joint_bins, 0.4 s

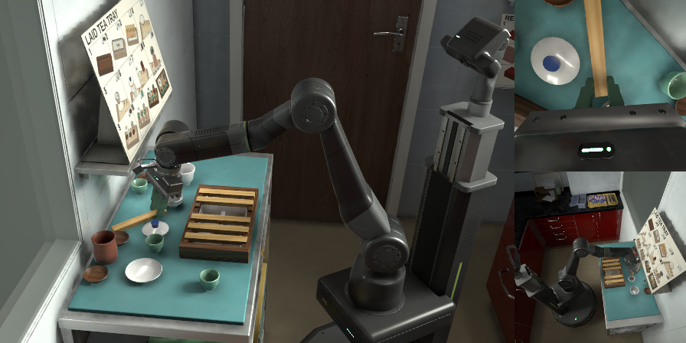R joints 29 35 68 2 62 -42, 556 -345 32, 23 -9 -97, 19 -97 14, 21. Torso joints 247. Base. Camera 884 890 927, -39 -76 -52, -90 44 2

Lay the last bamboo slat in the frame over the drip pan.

127 113 129 127 143 148 1 128 128 128 128
